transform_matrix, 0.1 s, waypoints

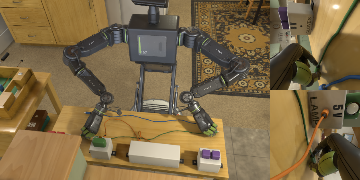R 590 -284 12, 18 -68 -71, 98 21 5, 8, tips 13 30 124, 15 64 126, 6 44 74, -10 41 66, -21 39 60. L 481 358 12, -9 71 -70, -98 -19 -6, 7, tips 14 -31 124, 15 -64 125, 6 -44 74, -10 -40 65, -21 -39 59. Base. Camera 1207 157 1047, -67 -17 -72, -18 98 -6
right matrix: -0.112 0.977 0.184 0.590 0.699 0.209 -0.684 -0.284 -0.707 0.052 -0.706 0.012; gripper: 0.008; thumb: 0.013 0.030 0.124; index: 0.015 0.064 0.126; middle: 0.006 0.044 0.074; ring: -0.010 0.041 0.066; little: -0.021 0.039 0.060
left matrix: 0.172 -0.981 -0.092 0.481 -0.678 -0.186 0.711 0.358 -0.715 -0.060 -0.697 0.012; gripper: 0.007; thumb: 0.014 -0.031 0.124; index: 0.015 -0.064 0.125; middle: 0.006 -0.044 0.074; ring: -0.010 -0.040 0.065; little: -0.021 -0.039 0.059
base: 0.000 0.000 0.000

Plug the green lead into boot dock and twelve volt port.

right matrix: -0.113 0.977 0.181 0.590 0.701 0.208 -0.683 -0.285 -0.704 0.050 -0.708 0.007; thumb: 0.015 0.031 0.123; index: 0.015 0.064 0.125; middle: 0.006 0.043 0.074; little: -0.021 0.040 0.060
left matrix: 0.165 -0.982 -0.087 0.481 -0.689 -0.178 0.703 0.359 -0.706 -0.056 -0.706 0.008; gripper: 0.011; thumb: 0.015 -0.029 0.124; index: 0.015 -0.065 0.125; middle: 0.006 -0.043 0.074; ring: -0.010 -0.040 0.066; little: -0.021 -0.040 0.060
